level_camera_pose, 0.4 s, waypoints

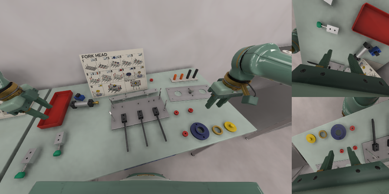R 299 345 256, 0 100 0, -99 0 -14, 43. L -448 373 240, 20 98 4, -35 3 94, 52. Base. Head 0 49. Camera 555, 0 75 66, 100 0 0
R575586314500600500401500486043 L388593310520598504465503594052 B500500500 E500500

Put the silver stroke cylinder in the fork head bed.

L394595321517599500476504597052
